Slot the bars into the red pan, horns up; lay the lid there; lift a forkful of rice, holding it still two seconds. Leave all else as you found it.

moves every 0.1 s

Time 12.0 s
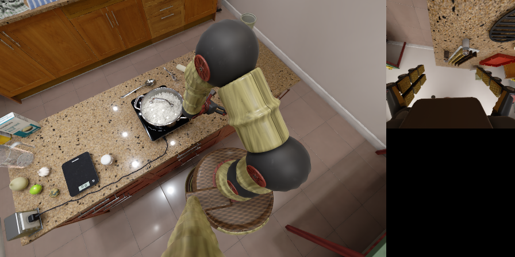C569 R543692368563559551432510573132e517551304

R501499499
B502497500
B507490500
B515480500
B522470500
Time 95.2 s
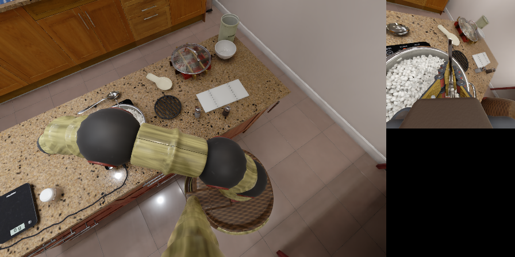C569 R413671333545560566582442496007e467567272

R508511492497495509500
R505512493497494509500
R504513494497494509500
R503511495497495507500
R502509496498496506500
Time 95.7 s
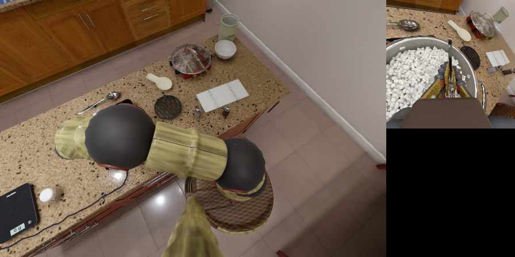C569 R415678330529569567589456507007e475560270

R499507496499497504500
R496505496499498502500
R494501498
R494500499501501500500
R496499499
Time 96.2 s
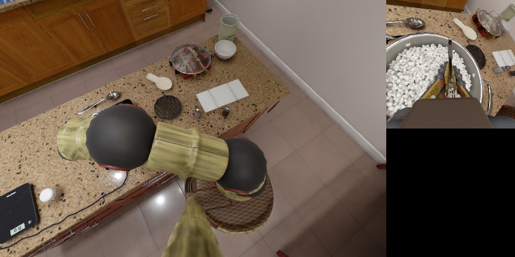C569 R413681329524571566591459511007e474561270

R498498499
R499497499
hold
hold
hold
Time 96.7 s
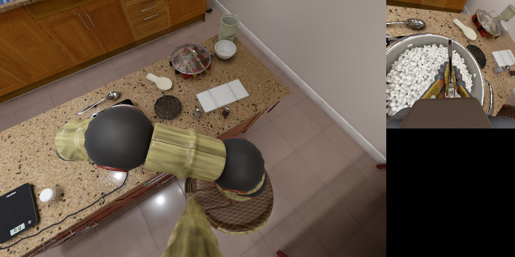C569 R412681329525571566590459510007e473562270

hold
hold
hold
hold
hold
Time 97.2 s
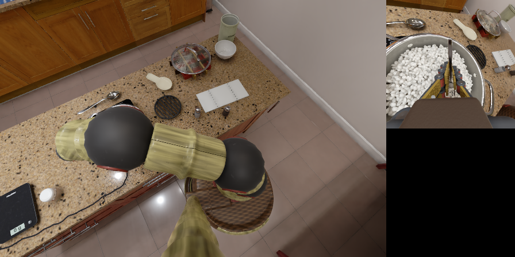C569 R412681329525571566590459510007e473562270

hold
hold
hold
hold
hold
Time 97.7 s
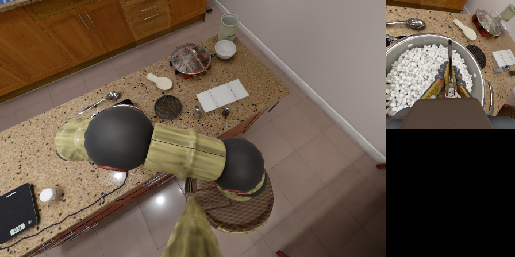C569 R412681329525571566590459510007e473562270

hold
hold
hold
hold
hold
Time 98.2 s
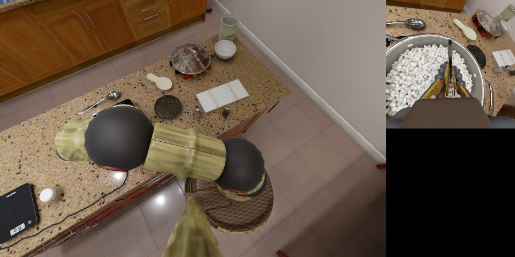C569 R412681329525571566591459510007e473562270

hold
hold
hold
hold
hold
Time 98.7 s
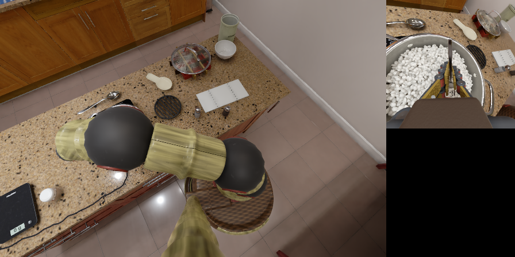C569 R412681329525571566591459510007e473562270

hold
hold
R500498499
R499498499
R496499498501501500500
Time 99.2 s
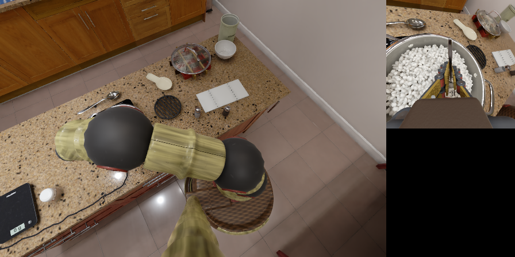C569 R412681329525571566590459510007e473562270

R494499497
R492499498501501499500
R492498500502502498500
R492497504503503497500
R493496507503504496500
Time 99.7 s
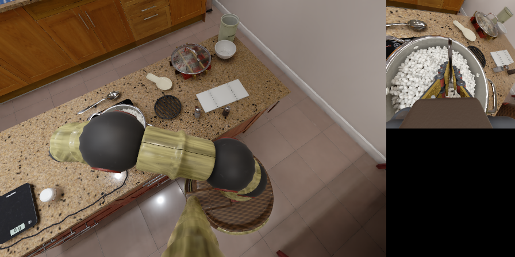C569 R407681330530568567589455506007e468567270

R495496509504505494500
R497496511505506493500
R498494512505507492500
R499492513505507492500
R501491513506508491500
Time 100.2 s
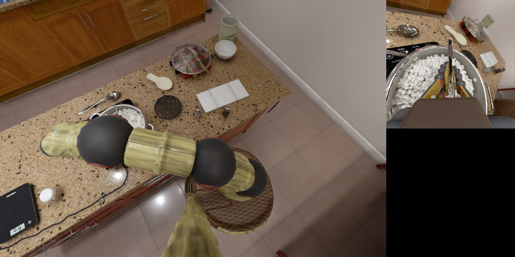C569 R405679336546558567582443492007e459577273

R503489512505508489500
R504486510504507489500
R503483508502506490500
R502480504499505492500
R500478501496503494500
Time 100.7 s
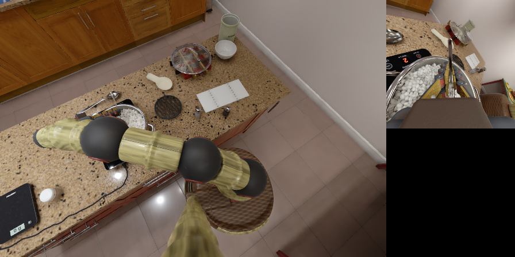C569 R406672341564545562569430480007e452588278

R498478498494500496500
R498481496493499498500
R499486496494499499500
R500491497495499500500
R500495499
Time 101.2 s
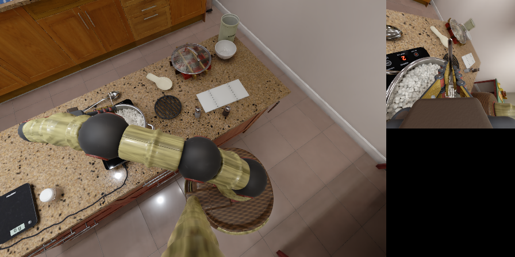C569 R404664340565549558566426489007e453584278

hold
hold
hold
R502499496501500500500
R502500493503500501500
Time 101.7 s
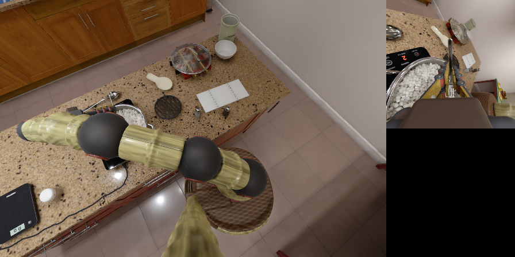C569 R404664340565549557566426489007e453584278

R501502489506500502500
R501503484508500503500
R500505480510501503500
R501506479511501504500
R501508480510501503500
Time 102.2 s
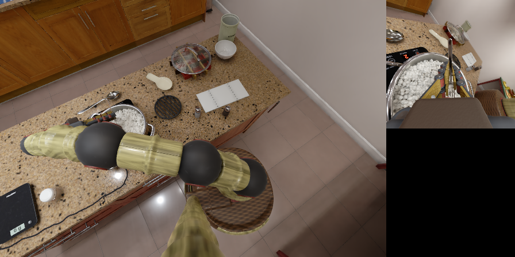C569 R403667333564544563569431479007e452586272

R501508483508501503500
R502510487506501503500
R503510490505500502500
R503510493503500501500
R503509496502500501500
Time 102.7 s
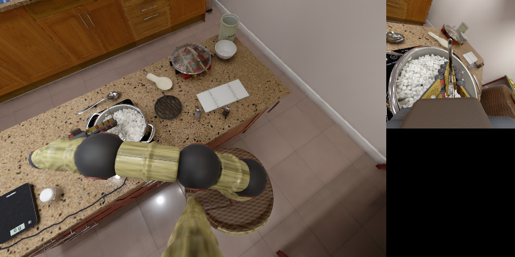C569 R404673325562538568572438469007e450590268

R503506501502501501500
R504503505502501500500
R504500510
R505497512501501499500
R505495513501502499500
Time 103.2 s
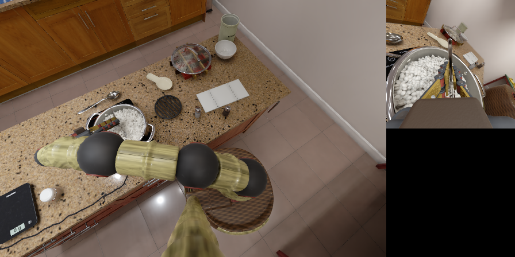C569 R405675329564536568571438466007e450592270

R505494514501501498500
R504491513500501498500
R503488512498500498500
R502484511497500499500
R502482510495500499500
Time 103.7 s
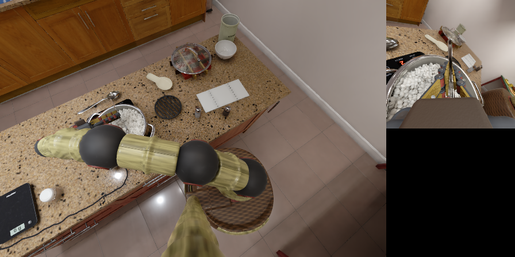C569 R406671336566536566568435467007e451591274

R500482508492499498500
R498484506490498498500
R497487503488497498500
R496489501488497499500
R497492499491498499500
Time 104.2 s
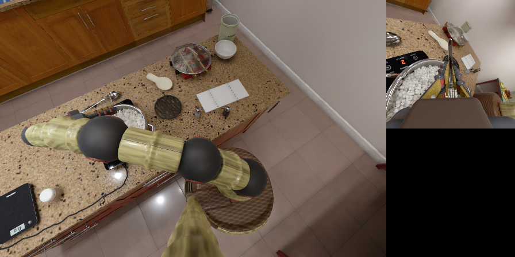C569 R404664339565546561567428483007e453585277

R499494499494499499500
hold
hold
hold
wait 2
R502497499
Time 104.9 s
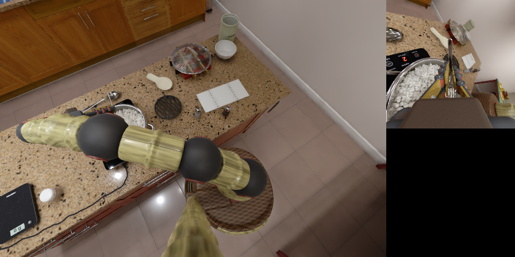C569 R404663339565548559567427487007e453584278

hold
hold
hold
R502495499
R502491501499499501500
R503489507497498502500
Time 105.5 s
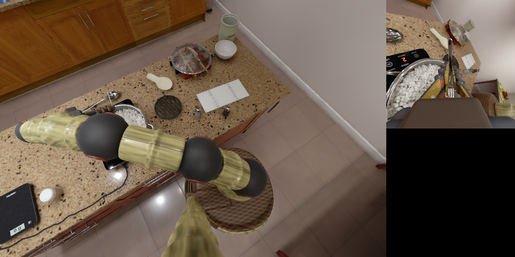C569 R404662340564549559567427488007e454583278

R504489514495498504500
R504492524491496506500
R505496532488494507500
R506500538487493509500
R505503540486492510500
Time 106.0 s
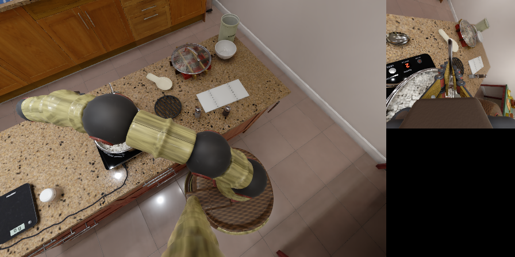C569 R405660354553565554575434506007e462573286

R505504540485492510500
R505503539485492510500
R506503539486492510500
R506503540486492510500
R506503540486492510500
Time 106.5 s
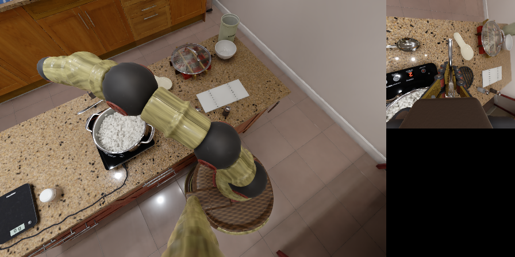C569 R407663374535584541582451531007e472567300

R505503540485492510500
R505504540485492509500
R505503540486492509500
R506503539486493510500
R506504538486493510500
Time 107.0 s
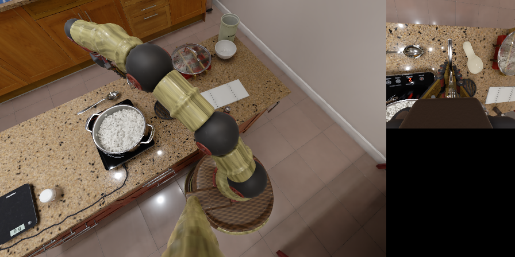C569 R409666398512598516582481554007e478573318

R506509534488493509500
R505517528490494507500
R503527519493496504500
R502535511496498503500
R501542504
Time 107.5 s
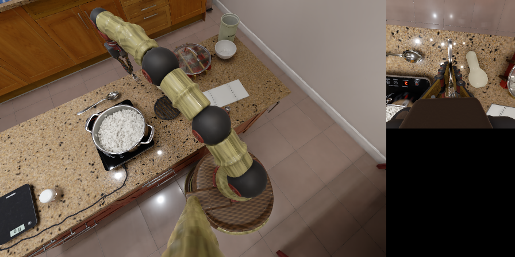C569 R410678411501600499578500563007e479590332

R502544501
R502544500
R502541500
R501533500
R502526499
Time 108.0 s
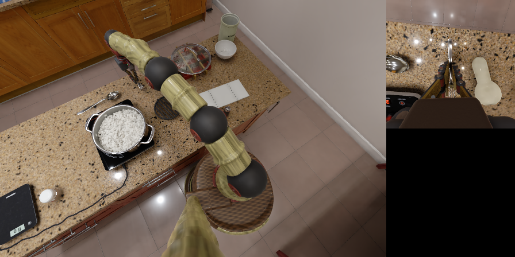C569 R411700413500600499578500563007e477601336

R502517498
R502510498
R501504499
R502502499
R502500498
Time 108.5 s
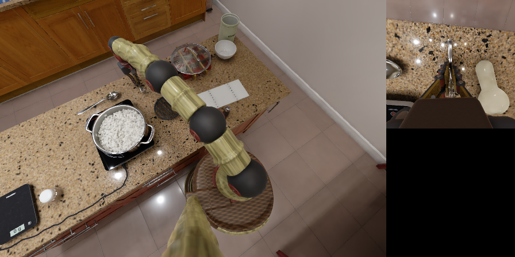C569 R410708413500600500578500563007e477605337

hold
hold
hold
R502497499500500500511
hold
R502497499
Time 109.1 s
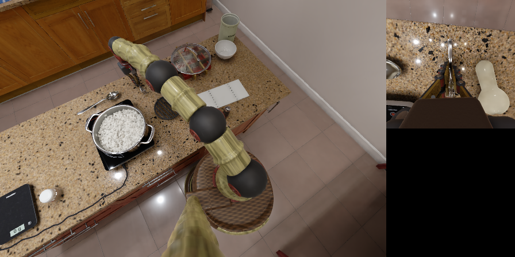C569 R411708413500600500578500563007e477605336

hold
hold
hold
hold
hold
R501494498
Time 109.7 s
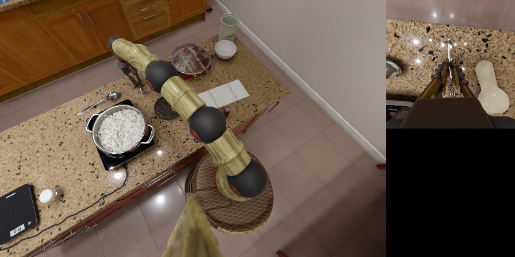C569 R411708413500600500578500563018e477605337

R502489498
R502480498
R502474498
R502467498
R503464498500500500540
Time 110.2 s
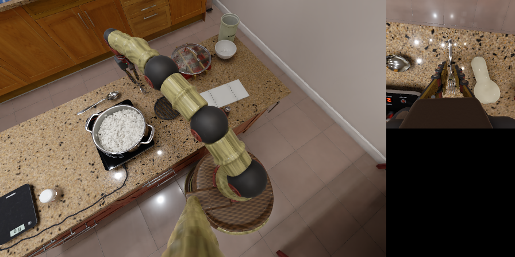C569 R411696413500600500578500563018e478599335

R504461497500500500540
R505459496500500500540
R505458495500500500540
R505458495500500500540
R505462495500500500540
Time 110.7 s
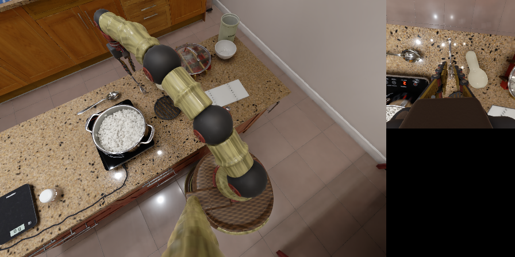C569 R412677411500600500578500563018e481587332

R505468496500500500540
R504478496499500499540
R503485497500500499540
R502493498500500500538
hold
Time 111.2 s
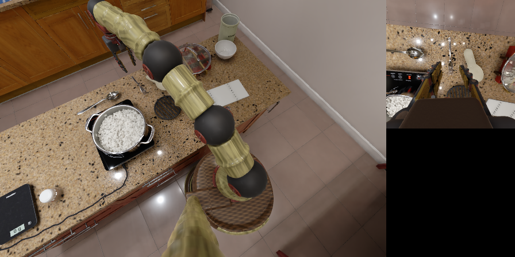C569 R413666411500600500578500563054e482582330

hold
hold
hold
hold
hold
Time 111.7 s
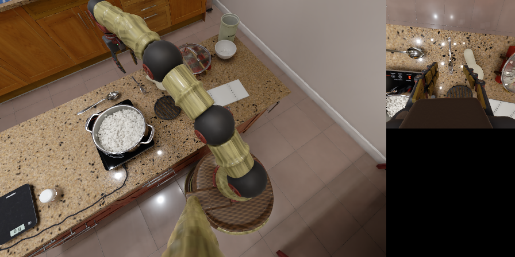C569 R413667410500600500578500563070e482582331

hold
hold
hold
hold
hold
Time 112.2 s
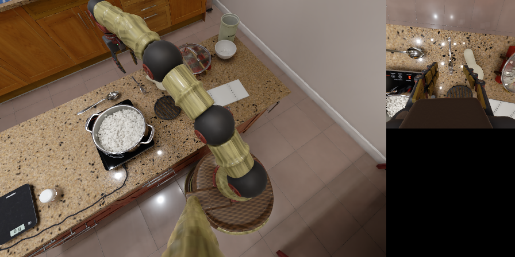C569 R413667410500600500578500563070e482582331

hold
hold
hold
hold
hold
